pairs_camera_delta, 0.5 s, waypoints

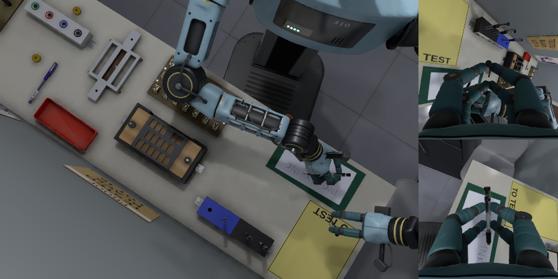R 341 96 1082, 58 47 67, -29 88 -38, 3, tips 18 -10 130, 19 9 130, -19 10 130, -19 -10 130. L 311 202 942, -67 3 74, -73 -23 -65, 3, tips 18 10 130, 19 -10 130, -19 -3 130, -19 6 130. Base. Camera 1186, -1 -11 -99

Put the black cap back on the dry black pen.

R: position x=-48 y=-11 z=-7 rotation rx=-33.0 ry=-22.2 rz=-45.8 grip=-3 thumb thumb_x=+0 thumb_y=+20 thumb_z=-11 index index_x=+1 index_y=-33 index_z=-24 middle middle_x=+1 middle_y=-33 middle_z=-23 ring ring_x=+1 ring_y=+32 ring_z=-21 | L: position x=+0 y=+0 z=+0 grip=-3 thumb thumb_x=+1 thumb_y=-23 thumb_z=-13 index index_x=-2 index_y=+34 index_z=-23 middle middle_x=+0 middle_y=+32 middle_z=-25 ring ring_x=+0 ring_y=-32 ring_z=-23 | base forward=+0 left=+0 turn_left=+0.0
